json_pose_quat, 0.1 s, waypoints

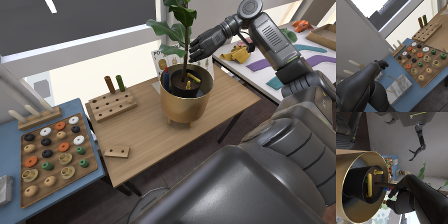R 416 -430 356, 64 23 -73, -33 94 1, 0, tips 15 37 124, 16 56 126, 7 44 74, -10 40 66, -21 39 60. L 371 402 339, 0 0 -100, -97 26 0, 96, tips 14 31 112, 21 -124 112, 4 -125 113, -13 -125 110, -29 -121 89. Base. Head -36 52. Camera 63 -45 678, 48 -36 -80, -59 -81 1
{"right": {"position": [0.416, -0.430, 0.356], "rotation": [0.359, -0.155, 0.918, 0.065], "gripper": 0.000, "thumb": [0.015, 0.037, 0.124], "index": [0.016, 0.056, 0.126], "middle": [0.007, 0.044, 0.074], "ring": [-0.010, 0.040, 0.066], "little": [-0.021, 0.039, 0.060]}, "left": {"position": [0.371, 0.402, 0.339], "rotation": [0.002, 0.610, -0.792, 0.000], "gripper": 0.096, "thumb": [0.014, 0.031, 0.112], "index": [0.021, -0.124, 0.112], "middle": [0.004, -0.125, 0.113], "ring": [-0.013, -0.125, 0.110], "little": [-0.029, -0.121, 0.089]}, "base": [0.000, 0.000, 0.000], "head": [-0.629, 0.904]}

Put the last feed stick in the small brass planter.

{"right": {"position": [0.415, -0.430, 0.355], "rotation": [0.360, -0.147, 0.919, 0.062], "gripper": 0.003, "thumb": [0.015, 0.032, 0.124], "index": [0.015, 0.061, 0.126], "ring": [-0.010, 0.041, 0.065]}, "left": {"position": [0.371, 0.402, 0.340], "rotation": [0.001, 0.607, -0.794, -0.002], "thumb": [0.014, 0.032, 0.112], "index": [0.021, -0.124, 0.111], "little": [-0.029, -0.121, 0.088]}, "base": [0.000, 0.000, -0.001], "head": [-0.614, 0.902]}
